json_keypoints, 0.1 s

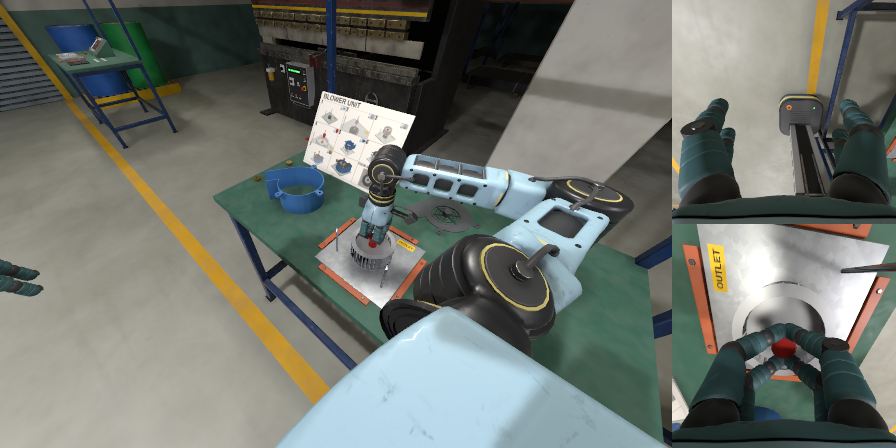R 295 -434 84, 0 0 -100, -14 99 0, 0, tips 19 -4 128, 19 5 130, -19 5 130, -19 -4 130. L 544 173 266, 0 0 -100, 0 -100 0, 112, tips 19 66 131, 19 -66 131, -19 -66 131, -19 66 131. Base. Head -49 46. Camera 106 -62 551, 46 -52 -72, -75 -66 0
{"right": {"points": [294.7, -434.1, 204.2, 296.1, -444.1, 84.2, 293.3, -424.3, 84.2], "thumb": [19.3, -3.6, 128.2], "index": [18.6, 5.4, 130.3], "middle": [-18.6, 4.9, 129.7], "ring": [-18.6, -4.4, 129.7]}, "left": {"points": [544.1, 172.4, 386.2, 543.9, 106.7, 266.1, 543.8, 238.4, 266.2], "thumb": [18.6, 66.1, 131.0], "index": [18.6, -66.1, 131.0], "middle": [-18.6, -66.1, 131.0], "ring": [-18.6, 66.1, 131.0]}, "base": [0.0, 0.0, 0.000], "head": [-0.848, 0.800]}

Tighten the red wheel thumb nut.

{"right": {"points": [294.5, -435.1, 204.9, 289.0, -443.5, 84.9, 299.6, -426.5, 84.9], "thumb": [18.4, 20.7, 110.9], "index": [18.6, -33.9, 94.9], "middle": [-18.6, -32.4, 96.3], "ring": [-18.6, 33.1, 95.7]}, "left": {"points": [543.9, 172.4, 386.3, 543.8, 106.6, 266.2, 543.7, 238.3, 266.3]}, "base": [0.1, 0.0, 0.000], "head": [-0.846, 0.800]}
